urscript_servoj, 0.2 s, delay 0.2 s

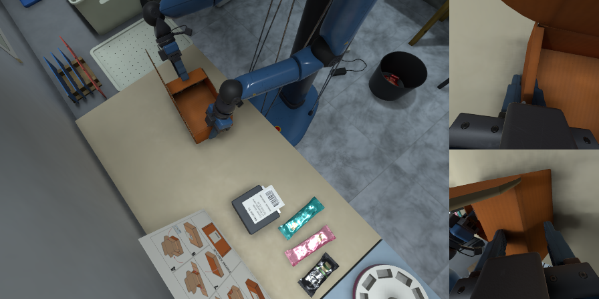R joints -1 8 88 41 -94 5, 485 -65 847, 1 66 -75, 0 -75 -66, 62. L joints -7 -4 97 -4 -67 7, 499 177 784, 43 1 -90, -2 -100 -2, 14. Torso joints 710. Base. Camera 595 532 1617, -12 -31 -94, -87 50 -5
servoj([-0.0097, 0.1333, 1.5375, 0.7225, -1.6321, 0.0787]) # right
rq_move(87) # right
servoj([-0.1240, -0.0773, 1.6870, -0.0682, -1.1725, 0.1148]) # left
rq_move(217) # left
set_torso([0.710])
set_base([0.000, 0.000, 0.0000])

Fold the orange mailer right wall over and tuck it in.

servoj([-0.1945, 0.1637, 1.5593, 0.3891, -1.6329, 0.2449]) # right
rq_move(130) # right
servoj([-0.1245, -0.0790, 1.6567, -0.0763, -1.1337, 0.1184]) # left
rq_move(224) # left
set_torso([0.709])
set_base([0.000, 0.000, -0.0003])
